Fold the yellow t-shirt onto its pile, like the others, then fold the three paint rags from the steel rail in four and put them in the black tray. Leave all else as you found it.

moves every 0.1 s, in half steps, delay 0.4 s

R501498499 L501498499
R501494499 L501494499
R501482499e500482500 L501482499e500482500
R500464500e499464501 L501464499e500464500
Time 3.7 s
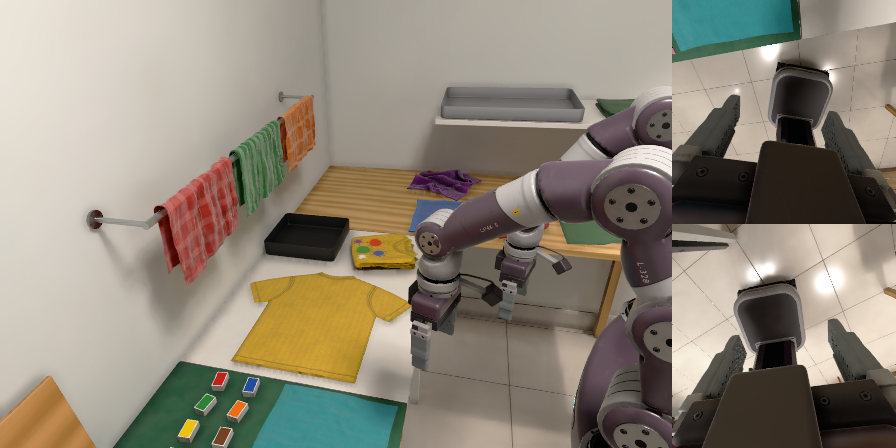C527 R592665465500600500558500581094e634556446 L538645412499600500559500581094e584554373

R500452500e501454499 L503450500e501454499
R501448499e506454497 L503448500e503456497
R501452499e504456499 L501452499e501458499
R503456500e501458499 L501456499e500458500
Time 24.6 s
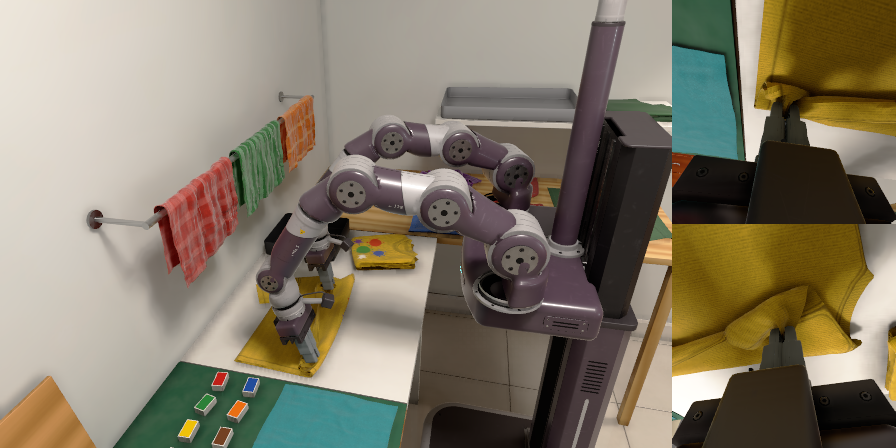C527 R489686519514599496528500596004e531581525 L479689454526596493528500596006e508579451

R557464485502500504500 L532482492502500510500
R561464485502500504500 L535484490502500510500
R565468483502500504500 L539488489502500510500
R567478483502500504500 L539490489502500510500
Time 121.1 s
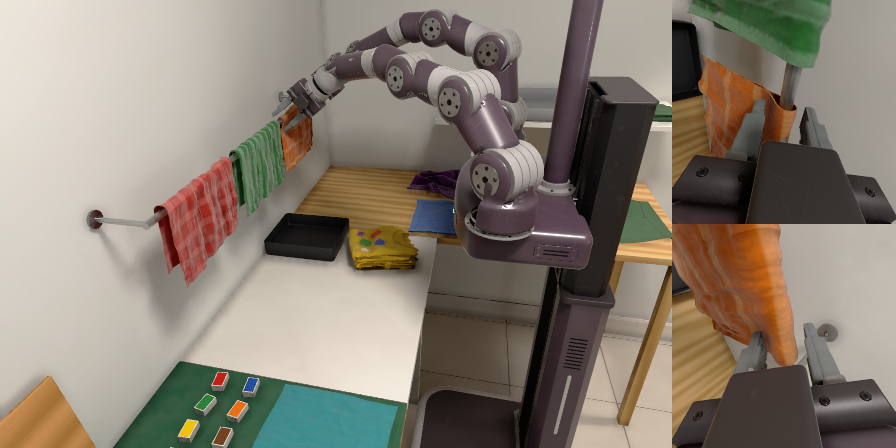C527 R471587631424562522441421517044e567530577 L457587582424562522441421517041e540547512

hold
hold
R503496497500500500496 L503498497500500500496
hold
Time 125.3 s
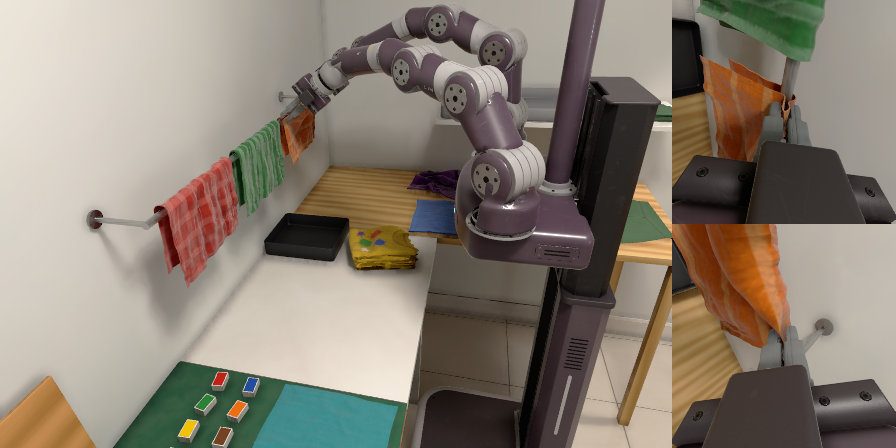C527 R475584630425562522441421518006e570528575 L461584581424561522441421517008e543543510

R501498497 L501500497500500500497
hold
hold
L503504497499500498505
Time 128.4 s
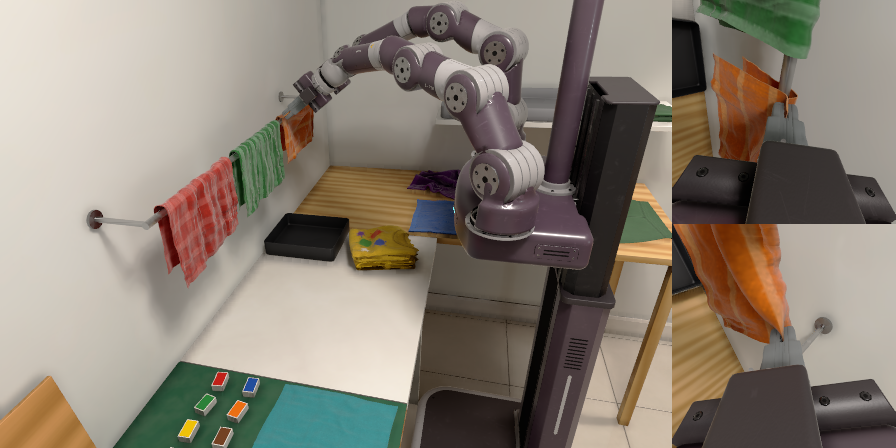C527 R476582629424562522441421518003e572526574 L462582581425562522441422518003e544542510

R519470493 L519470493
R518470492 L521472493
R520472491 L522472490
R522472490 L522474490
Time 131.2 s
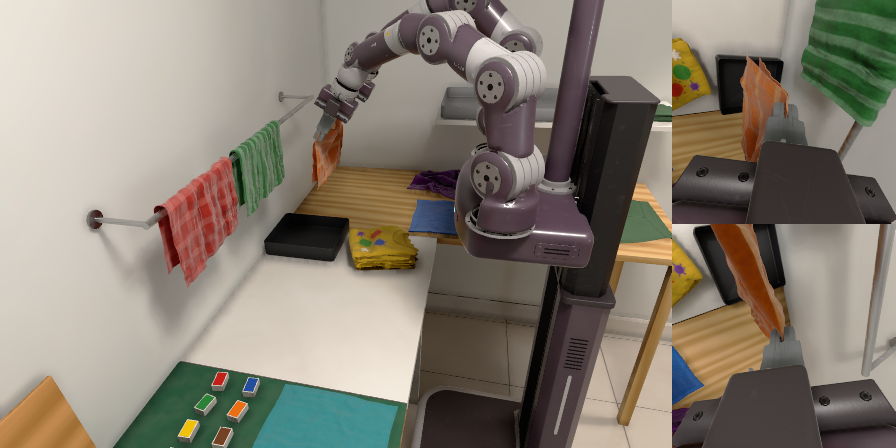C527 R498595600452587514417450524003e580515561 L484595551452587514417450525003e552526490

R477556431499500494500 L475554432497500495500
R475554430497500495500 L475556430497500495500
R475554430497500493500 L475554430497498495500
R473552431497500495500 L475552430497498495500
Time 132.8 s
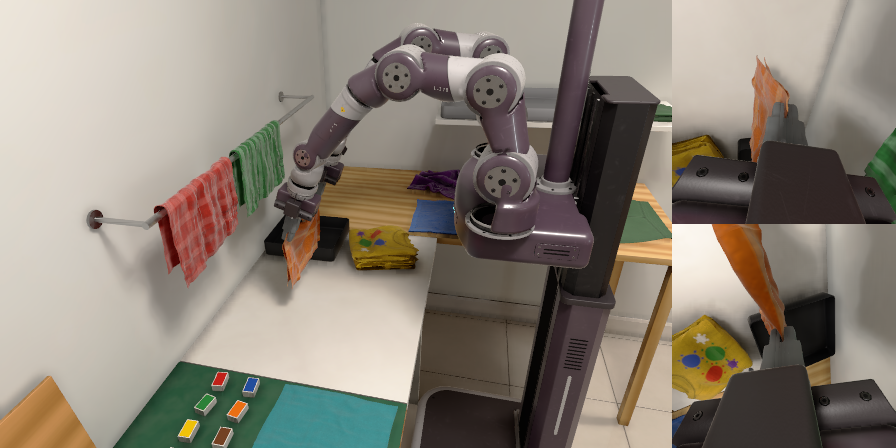C527 R477640551468594509410466527003e547538547 L463640502467594509410466527003e530539477

R491524476 L488524475
R490524478 L489524476
R491522480 L490520478
R492518482 L492518484
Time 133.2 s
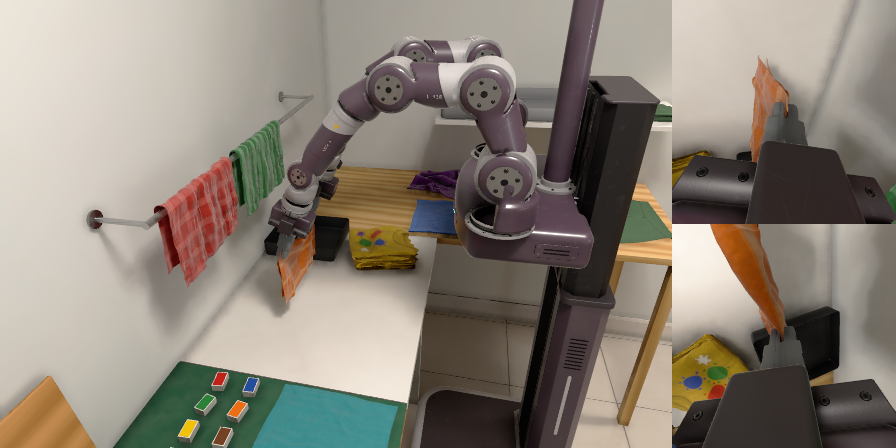C527 R474647544467594509410466527003e543544543 L460647496467594509410466527003e526544474

R495508489 L498510490
hold
hold
hold
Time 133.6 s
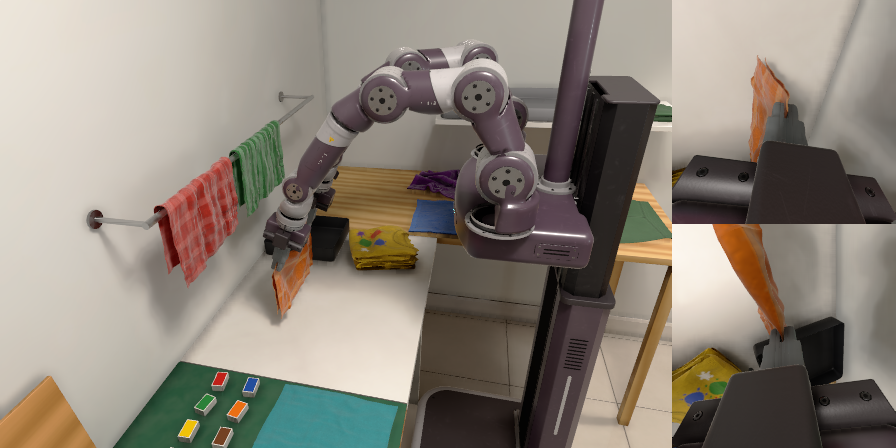C527 R471652540467594509410466527003e540549540 L457652491467594509410466527003e523548472

hold
hold
R501500502 L501498502
R502500504
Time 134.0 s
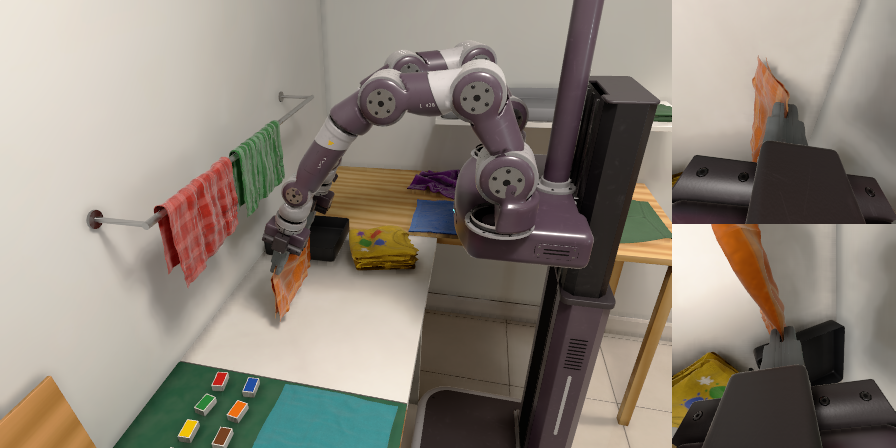C527 R471652539467594509410466527003e540550540 L457652490467594509410466527003e523548472

hold
hold
L503498501
hold
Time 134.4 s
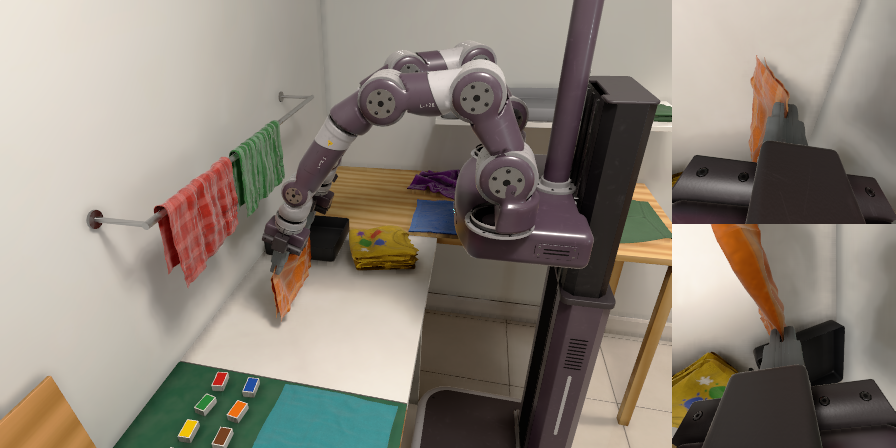C527 R471653540467594509410466527003e540550540 L457653491467594509410466527003e523548472

hold
hold
hold
hold
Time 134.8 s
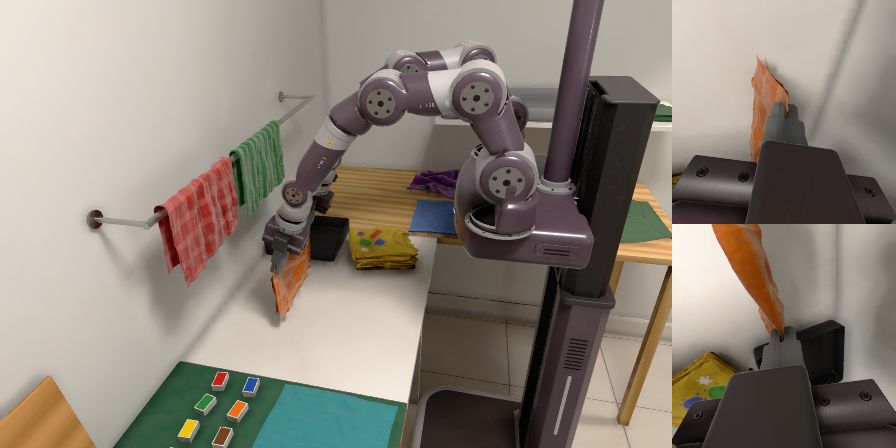C527 R471653540467594509410466527003e540550540 L457653491467594509410466527003e523548472

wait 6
L503496501
hold
hold
hold
hold
hold
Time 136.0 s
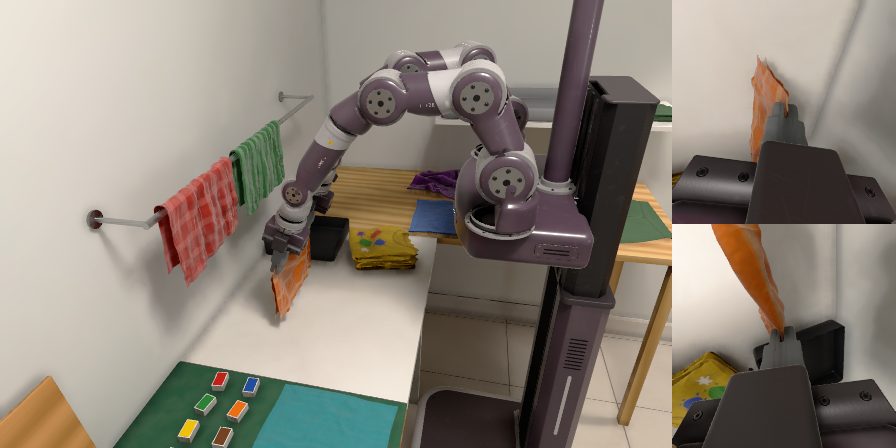C527 R471653540467594509410466527003e540550540 L457652491467594509410466527003e523548472

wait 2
R506506499 L505506497
R513516499 L510516493
R516524497501500502500 L514524492
R520528495 L516528492501498502500
R523530494501500502500 L522532490
R526532495501500502500 L526532490501500502500
R532534494 L530534488
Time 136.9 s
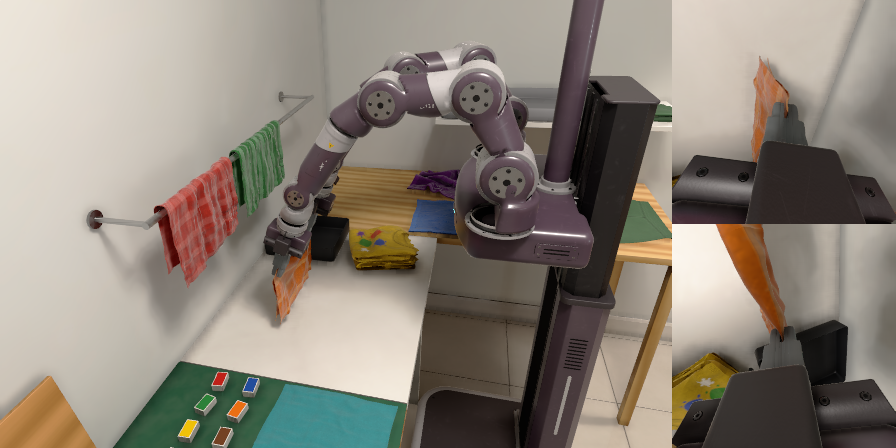C527 R473656539467594509410466527003e540552540 L458656490467594509410466527003e522549472

R536536492501500502500 L533534489501500502500
R540536491 L539534489501500502500
R542534490 L542534487
R545534488 L547534487
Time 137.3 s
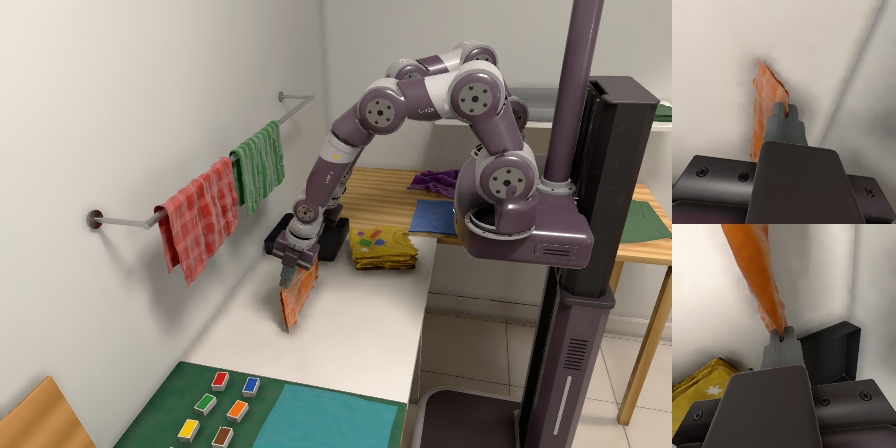C527 R478663538466593510410464526003e542556539 L463663488466593510410464526003e522553471

R548536489501500502500 L547534487501500502500
R547536487 L547534487
R547536487 L547534487501500502500
R545536488499500503500 L545536488
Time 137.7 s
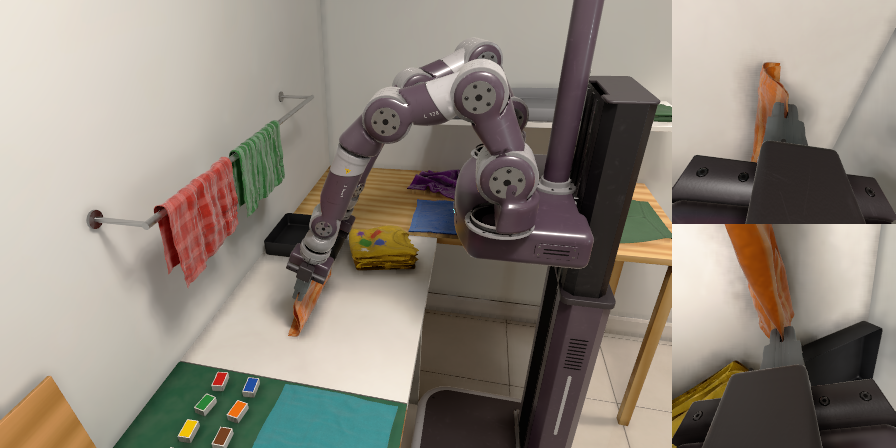C527 R486671536465593510411464526003e547561537 L472671485465593510410464526003e526557470

R543534489 L543536489501502502500
R542534490501500502500 L543534489
R539530489501500502500e508512494 L542530490503500503500e337482538
R539530489e496508486 L539528489
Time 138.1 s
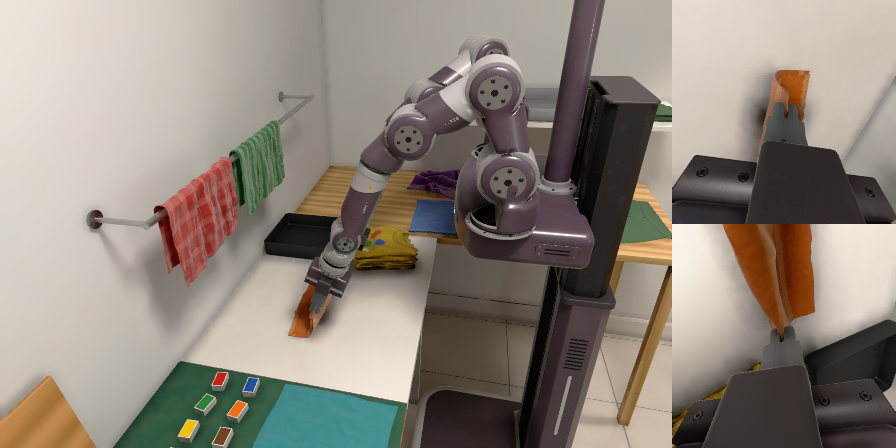C527 R496679533464593511411462526003e555569536 L481679482464593510411462526003e535565468

R533528491499500503500e496508486 L545530484
R530526493e499510487 L545528484499500503500
R530520493e501512488 L534522489
R530516493501500502500e502510490 L527516492499500503500
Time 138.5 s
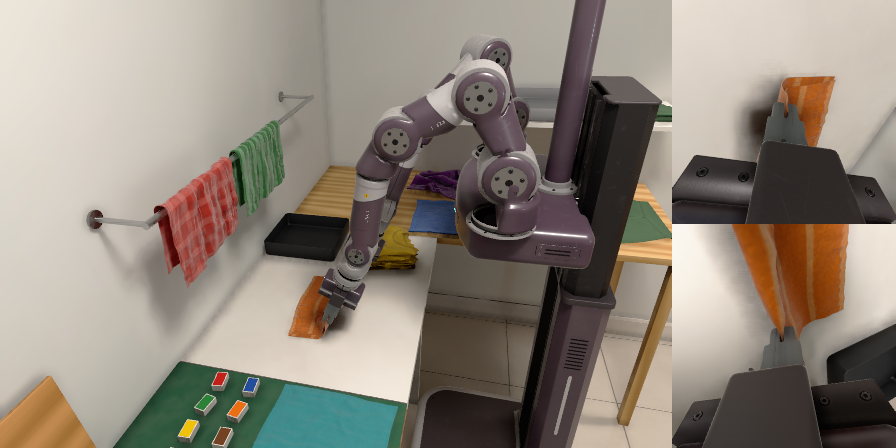C527 R504686530462592511412461526003e558573534 L488686481463592512412461526003e520564472

R522512494e500508491 L522512494
R510508498 L513508499
hold
hold
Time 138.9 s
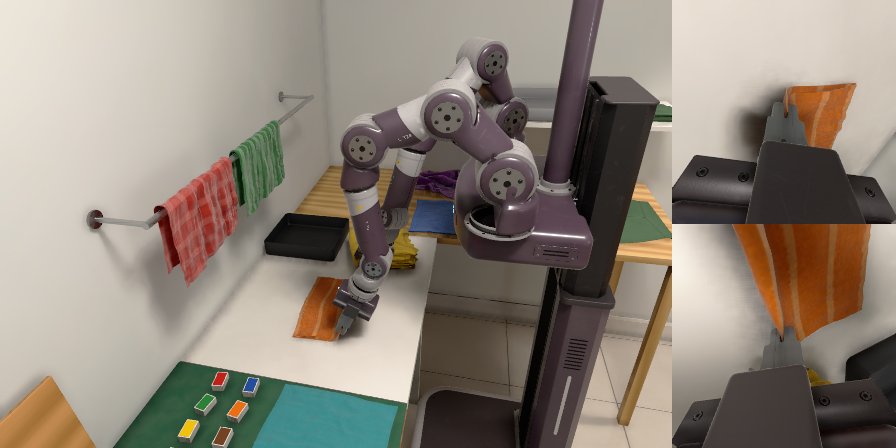C527 R510691529461591511412460526003e559575532 L496691478461592511412460526003e514569473

hold
hold
hold
hold
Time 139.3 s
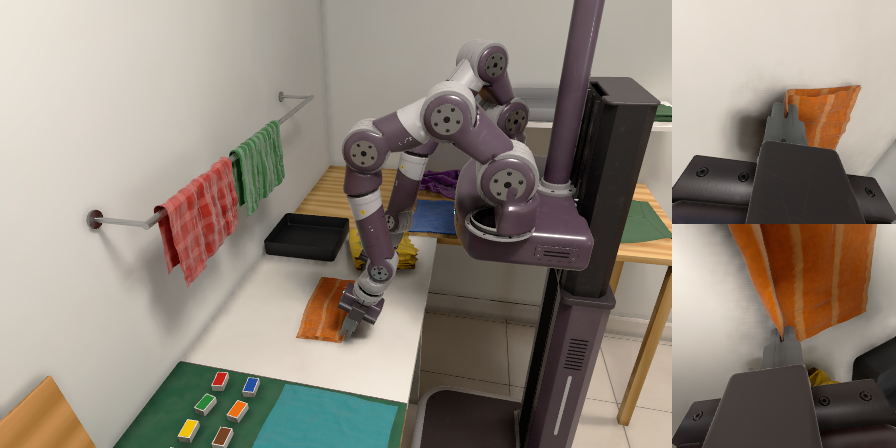C527 R511693528461591511412460526003e559576531 L497693478461592511412460526003e514571473

hold
hold
hold
L502500499
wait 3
R504500500500500500511 L504500500501500502511
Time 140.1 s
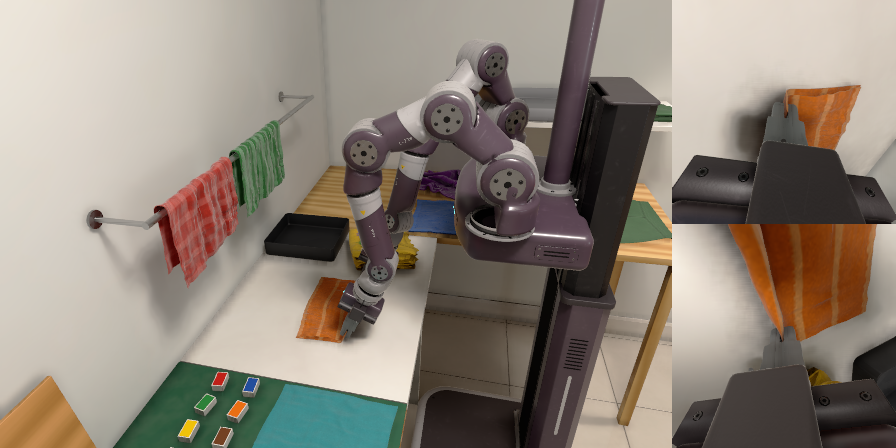C527 R511693528461591511412460526003e559576531 L497693478461592511412460526003e514571473

R506502499500500500523 L506502499500500500523
R511502499499500498500e497498497 L510500498
R514500498498500496500 L513498499498500496500
R515498495497500495500 L516498497499500494500
R518498496498500492500 L518498496498500492500
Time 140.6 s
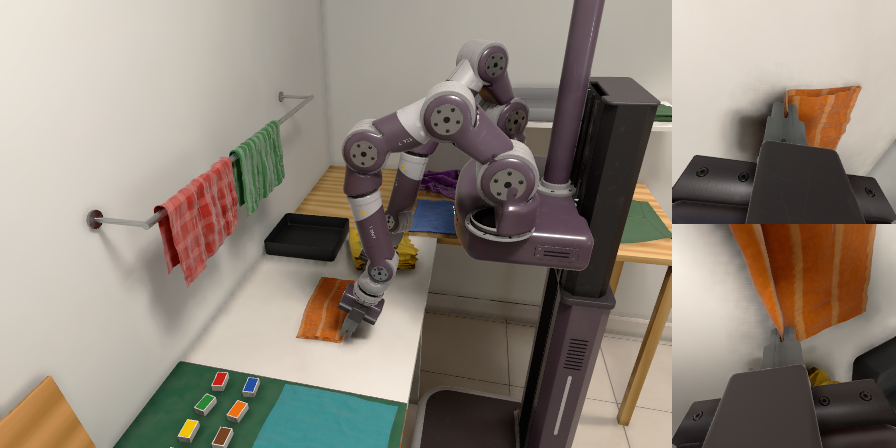C527 R512693528461591511412460526024e559576531 L497693478461591511412459526016e514572473

R520498495498500490500 L520496495497500488500
R520496495497500488503 L520496495496500486503
R520490495496500486500 L518490496496500486500
R517482494496500486500 L515482495496502486500
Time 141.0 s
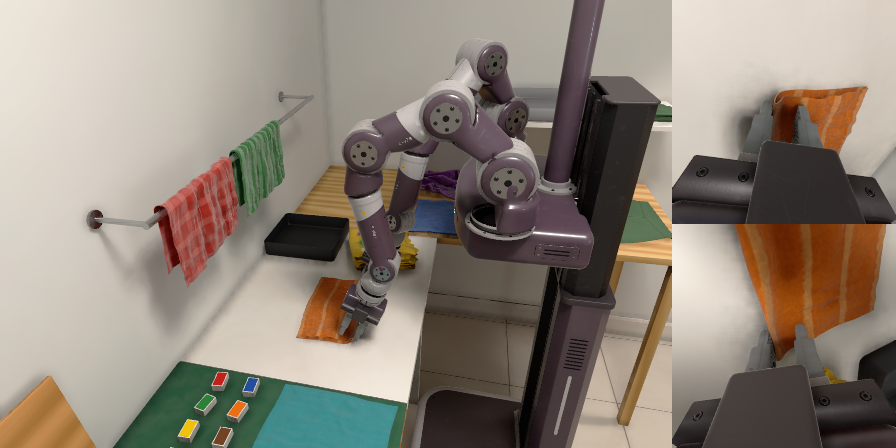C527 R514693528464593510411463526026e557574530 L500693477464593511411463526026e514571472

R508474488493506490500 L505476497494510487500
R498468481491514495500 L496472500492518488500
R492466477489516496500 L490470502492524488500
R491466476489516496500 L488470503493526485500
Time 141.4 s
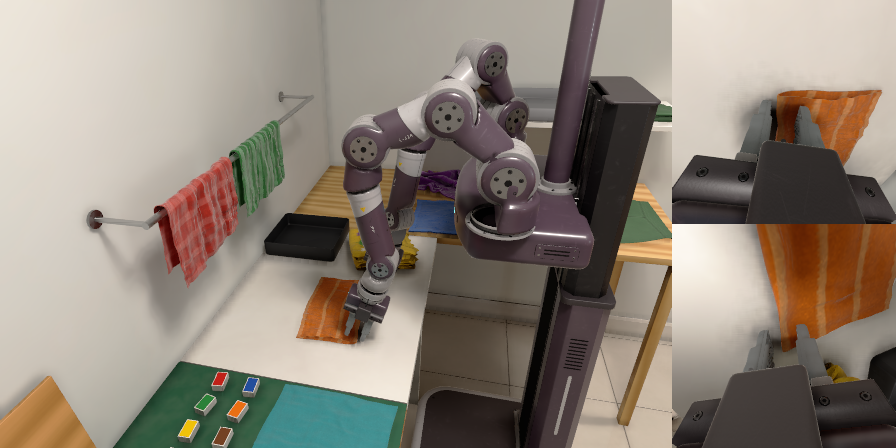C527 R518692526473596508408472527029e554570529 L504692476473596508408472527029e514567472

R493466475489518496500 L486470502493526485500
R492468473488518497500 L484472503493528485500
R491474471488518497500 L485476505491528484500
R489480472489520496500 L484482503491528484500
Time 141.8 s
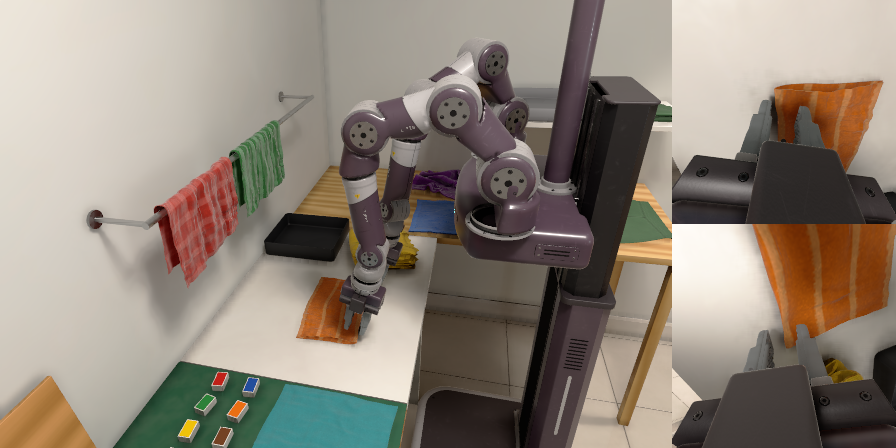C527 R517685522477597504410478537029e550562527 L502686476483598506411482541029e514559472

R489488472490520498500 L484488503493530490500
R487496471492522502500 L484496503497532493500
R488498470494524505500 L485498505498532496500
R491498471494522505500 L485500505500530500500
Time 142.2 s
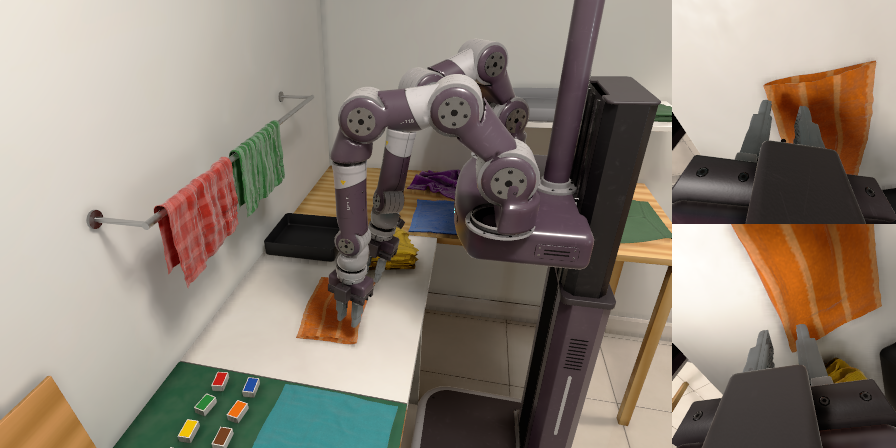C527 R515679516480598498416484551029e547556525 L499681476495600502420495560029e510554473

R490498469495522504500 L483498506500532500500
R488500468495524504500 L480498505502534499500
R486500469494526505500 L478498506502534499500
R486498469494526507500 L480500505502534499500
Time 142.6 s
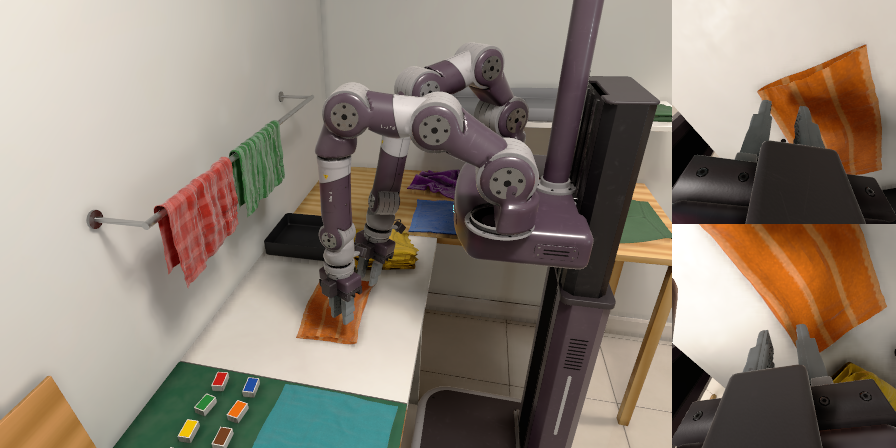C527 R512678510478598496426486565029e547557521 L495680477500600499436500577029e505554475

R487498466494526507500 L481500507501536502500
R489500466494526505500e497508475 L479498507501536502500e500504500
R488500468494524505500 L479498507500534500500e498508501
R485498467495524504503 L479500507500534500503e497510503
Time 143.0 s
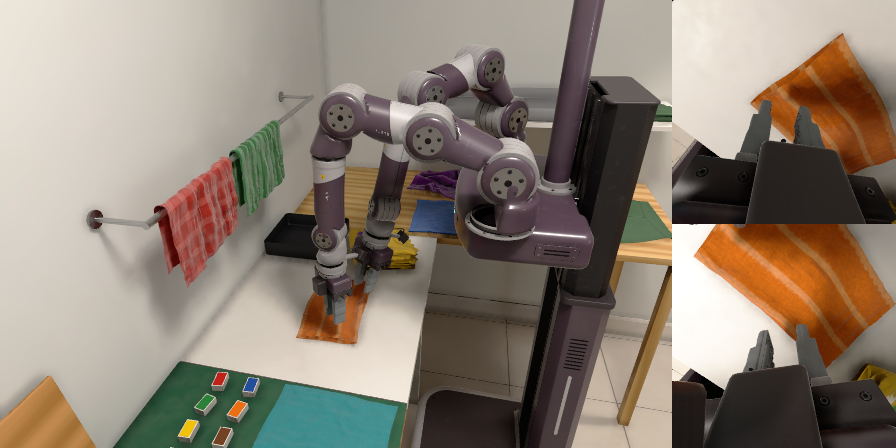C527 R509678503474597497439486578029e548559517 L490680478500600500457500590029e504555475

R485498467495524504500 L479502507498534501500e495510504
R485498467496524506500 L479504507497532503500
R485498467496524506500 L481504507497530503500
R485498467497524503500 L481504507495528504500
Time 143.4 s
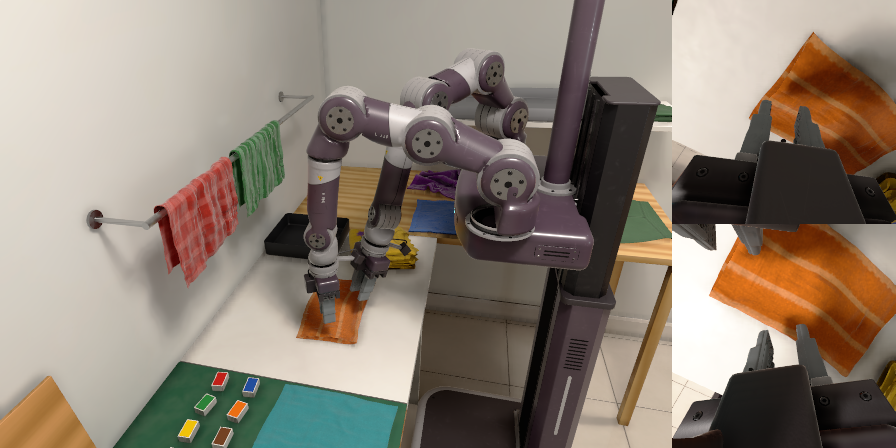C527 R506679496470595498456488589029e548561512 L486680479501600501482499598029e503556474

R485500467497524503500 L480506505495528504500
R486500469497522503500 L480506505495528504500
R493498481499514503500 L487504501494518507500
L496502502
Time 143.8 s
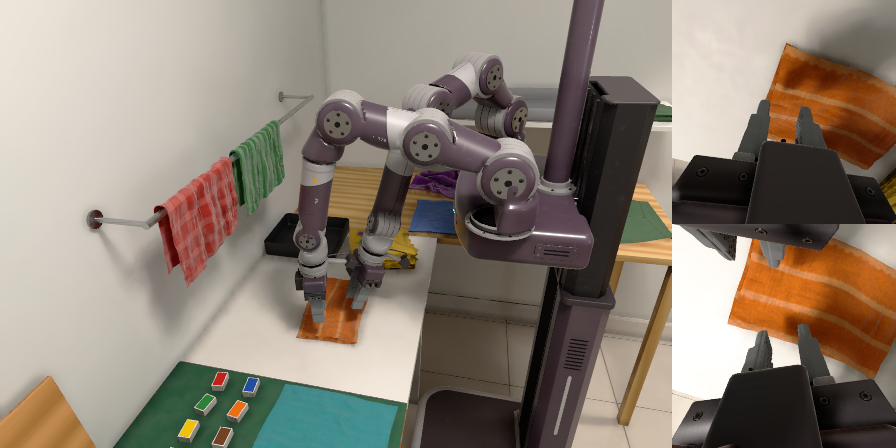C527 R502680488466594500474491596032e549565507 L481680481502600502508497600032e502558474

R502496499
R497498495500506500500 L497500503497504503500
R492500482499514503500 L489502505497516503500
R488502475499518503500 L483504506497524503500
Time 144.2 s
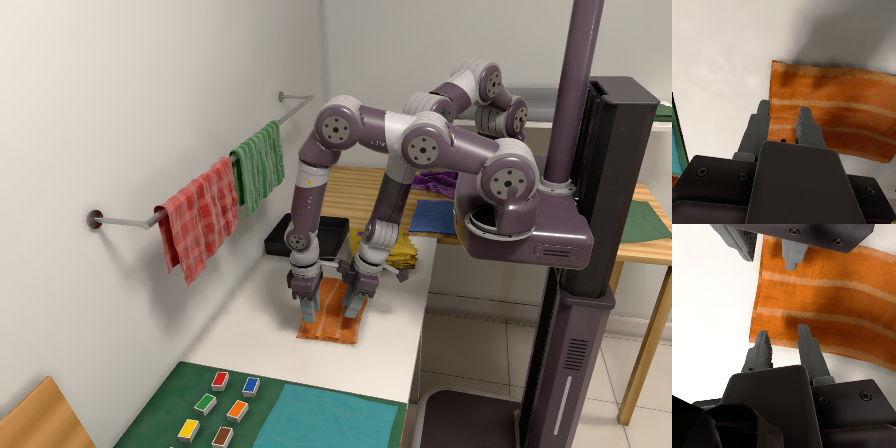C527 R500680483464593502487493599032e549567504 L477681482502600501526498597032e502559475

R488504475499518503500 L481506507499526503500
R494502483498514501500 L485502505499518503500
R499500494 L495498503499508503500
L501498502
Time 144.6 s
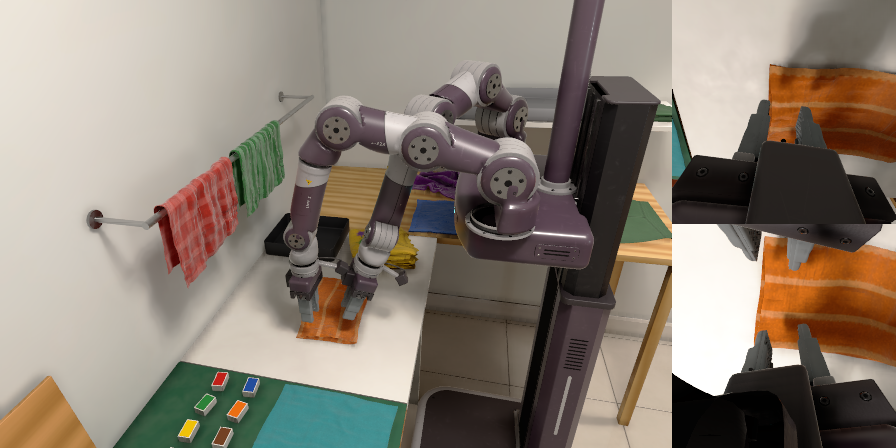C527 R498680480463593504494494600032e549569502 L475682482501600501534499594032e502561476

hold
hold
hold
hold
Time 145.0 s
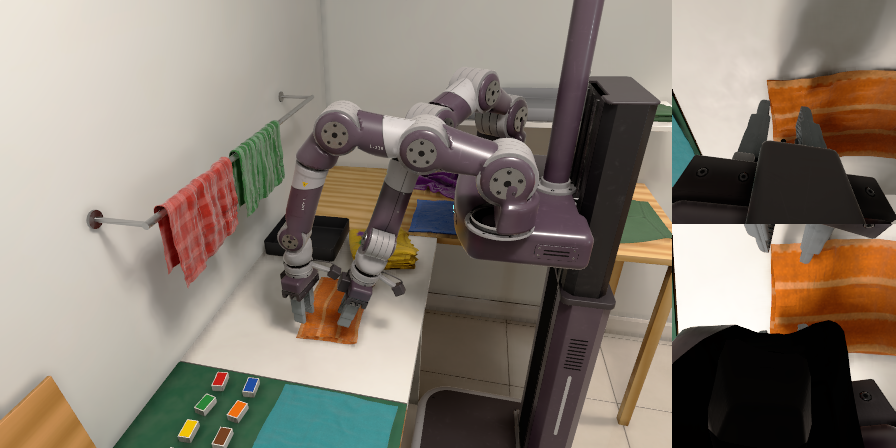C527 R496681477463593506502495600032e549571500 L472683483500600500544500590032e501562476

L503496501
R503498501
L501496502
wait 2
R504504498501502502497 L504502498500500500497
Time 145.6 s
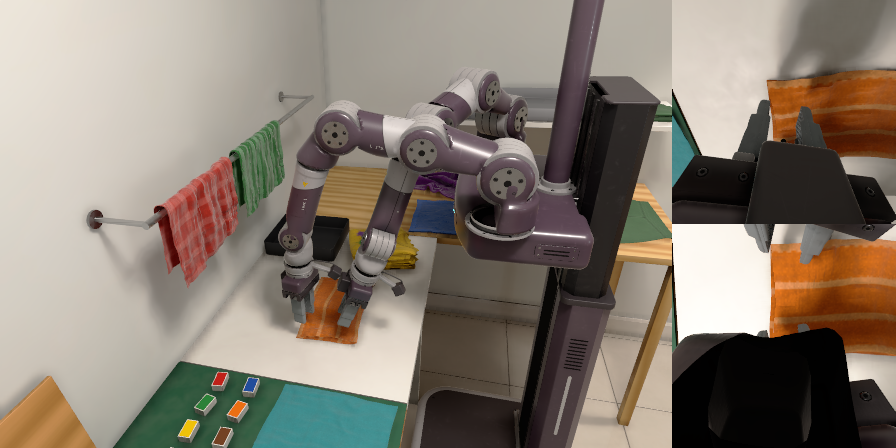C527 R497681477463593506502495600032e549571500 L472682483500600500544500590032e501562476

R506508495501504502497 L505508496502498499497
R509516491500506500500 L505516491504496498500
R508522490500506500500 L504522489504494498500
R507528490500506500500 L503528492504494498500
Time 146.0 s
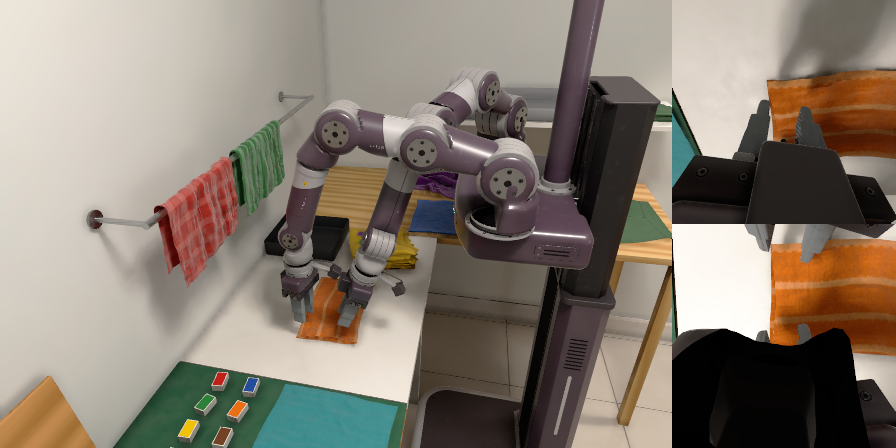C527 R496681477463593506502495600031e549572500 L472682483500600500544500590031e501562476

R507530490500508500500 L502530495506494499500
R506532495500506500500 L504532498504494500500
R504532498501504502500 L502530499502496499500
R503526501 L503524501502498499500
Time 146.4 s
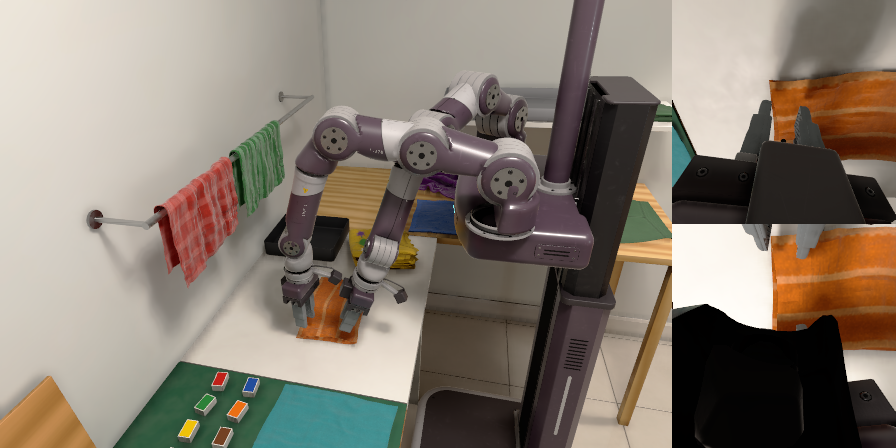C527 R498686475463593508506494600029e549577498 L473687481501600503541497591029e500567473

R503518501498502501500 L503518501
R503508501 L503508501
hold
hold
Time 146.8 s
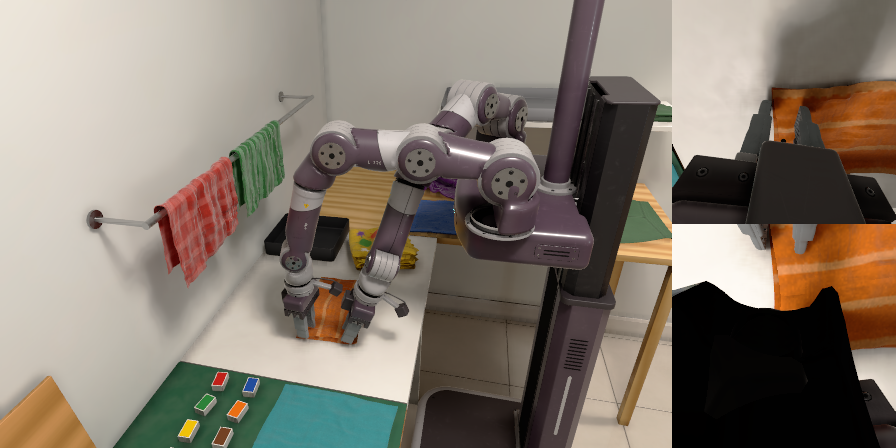C527 R498693473463592510511493599029e550585496 L473694480503600505538494592029e499573472

hold
R501502502500500500495 L503500501500500500494
hold
hold
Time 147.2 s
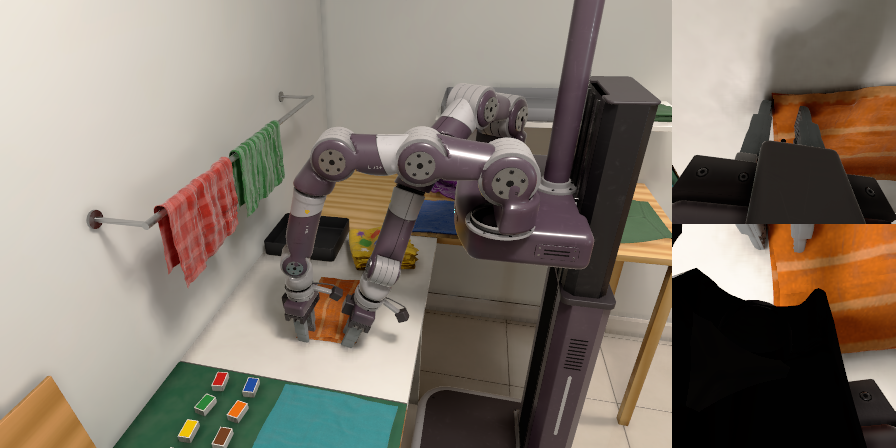C527 R498694473463592510511494599029e550585496 L473695480502600506538494592029e499574472

hold
R501500502500500500493 L502500499500500500494
hold
hold
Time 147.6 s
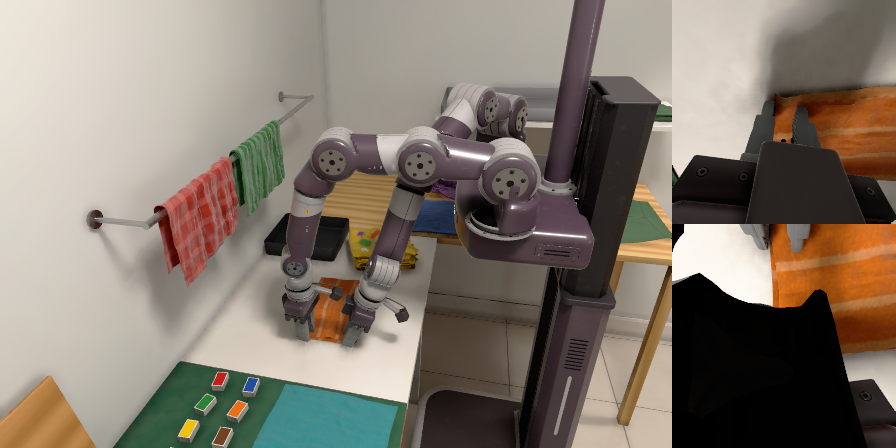C527 R498695473463593510511494599024e550586496 L473696480502600506538494592023e499574472

hold
R503500501500500500494 L503500501500500500494
hold
hold
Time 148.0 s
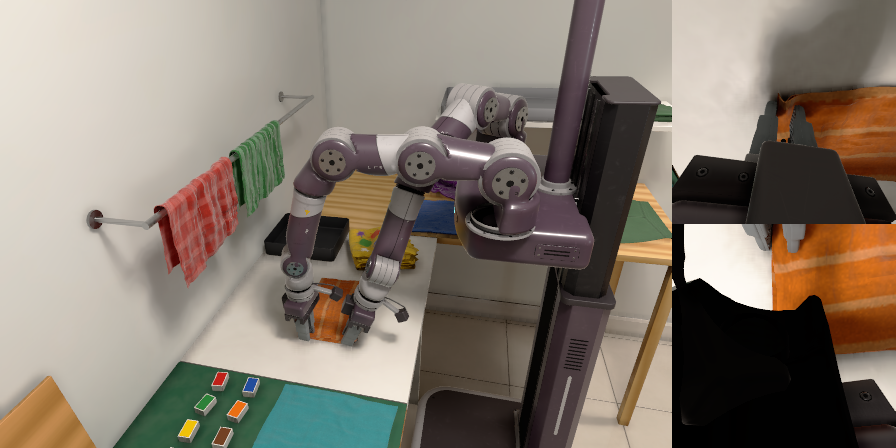C527 R498694473463593510511494599018e550586496 L473696480502600506538494592018e499574472

hold
R503500501500500500494 L501500502498500501494
R503500501500500500494 L501498502498500501494
L501498502500500500495
L500500500500500500495
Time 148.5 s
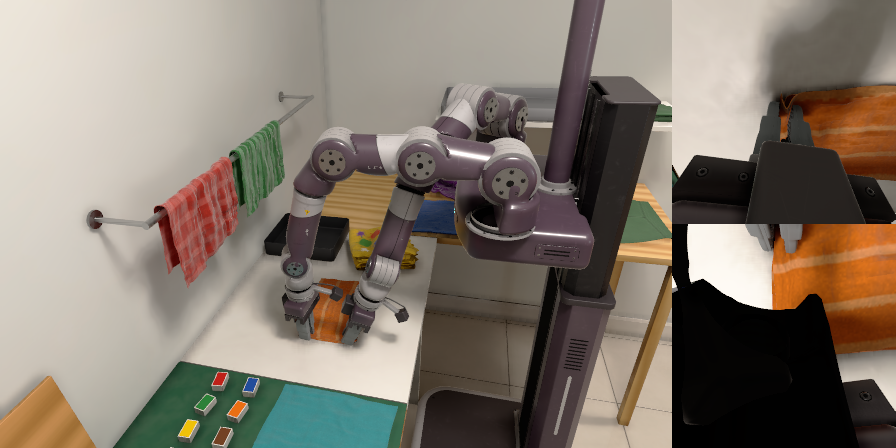C527 R498694473463592510511494599013e550586496 L473695480502600506538493592013e499574472

L500500500
hold
hold
L501500502500500500490
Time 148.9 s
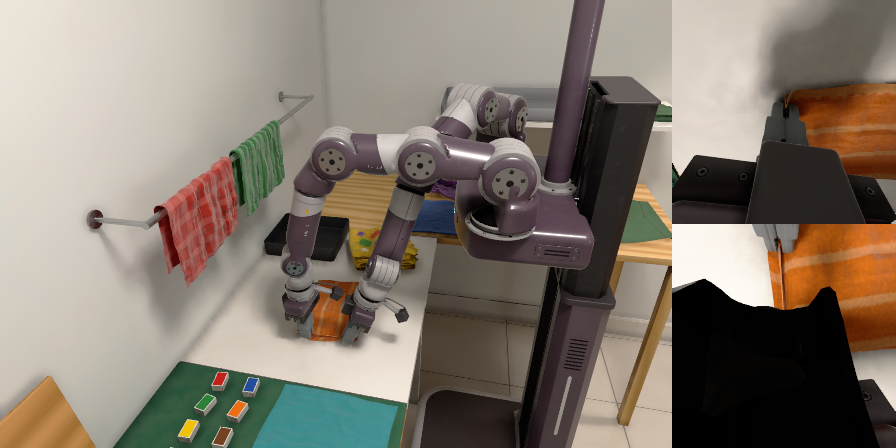C527 R498694473463592510511494599005e550586496 L473695480502600506538494592004e499574472

hold
hold
hold
hold
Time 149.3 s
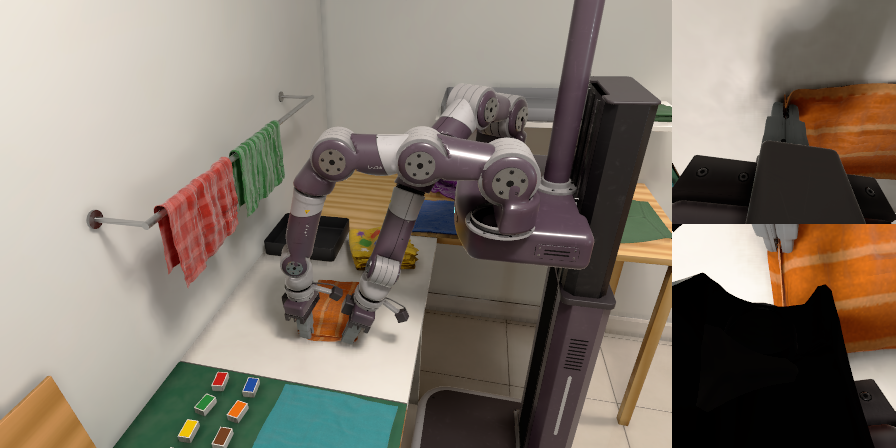C527 R498694473463592510511494599005e550586496 L473695480503600506538494592004e499574472

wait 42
L502496504
L504490509
L506490517
L509494524
L510496526
L509496524501500502510
L506498513
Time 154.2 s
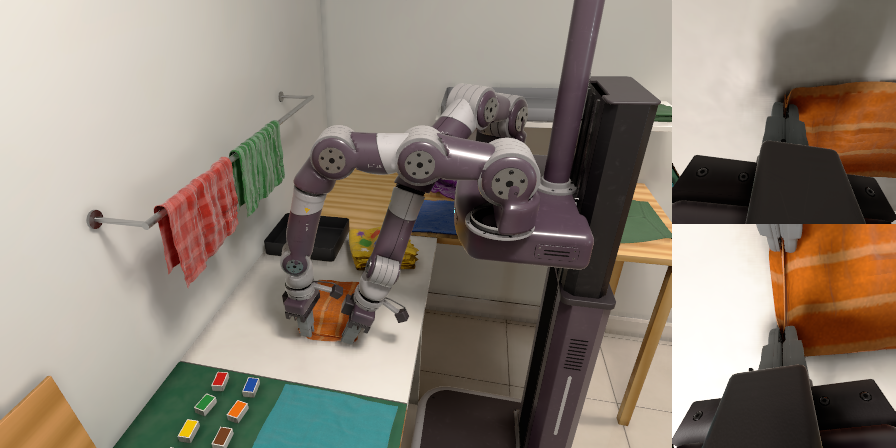C527 R498694473463592510511494599005e550585496 L474694482503600506538494592004e499573473

L503498501502500499521
L498498492
L497498488500500500528
L498498490
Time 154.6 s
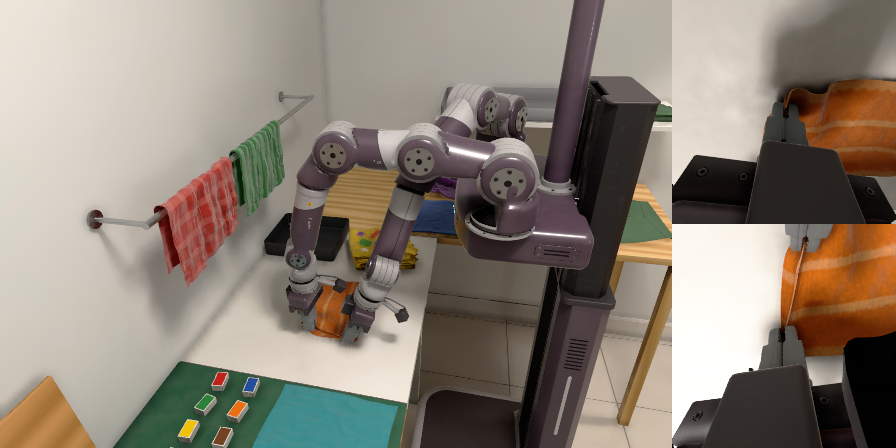C527 R498694473463592510511494599005e550585496 L475694486502600506538494592004e500572477

L498498492
hold
hold
hold
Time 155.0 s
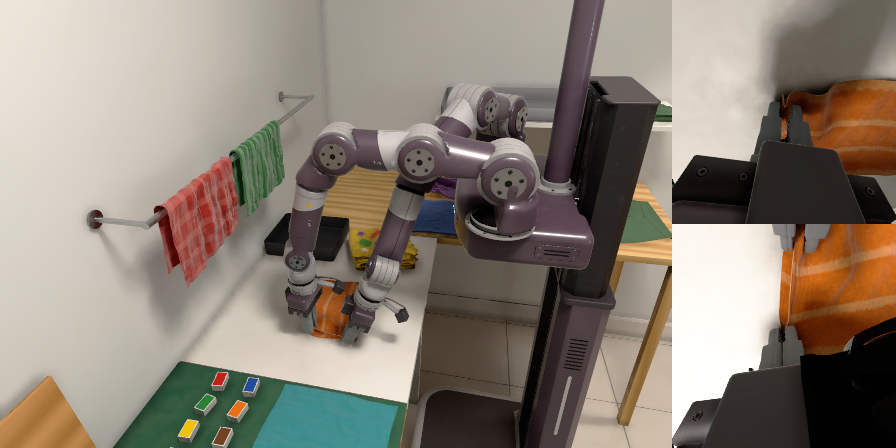C527 R498694473463592510511494599005e550585496 L474694484503600506538493592032e499572475

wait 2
L504502498
L505506496498500501500
L504508498
L503506501498500501500
hold
